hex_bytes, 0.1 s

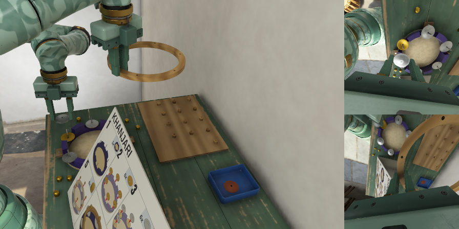R -106 342 605, -1 100 1, 64 0 77, 15. L -301 552 673, 1 99 -11, 99 0 13, 42. Base. Camera 676, 4 62 79, 100 -6 0

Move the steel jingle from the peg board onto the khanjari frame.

800800800800800800FFF83780789A800800800B38800800800
